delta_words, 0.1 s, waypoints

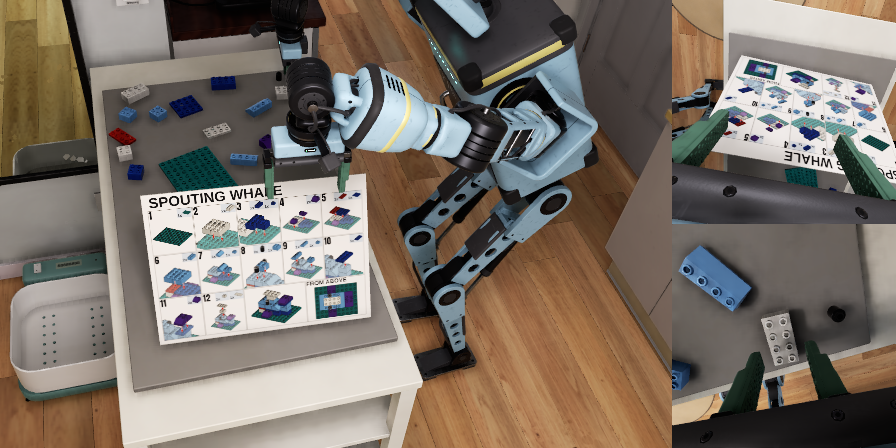R -48 1220 1609, 1 100 1, -17 0 99, 44. L 5 916 907, 0 100 1, -98 0 -18, 110. Base. Camera 1296, 4 74 67, 100 -6 0

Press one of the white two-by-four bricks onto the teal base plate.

R down 4 tipaway 0 L near 1
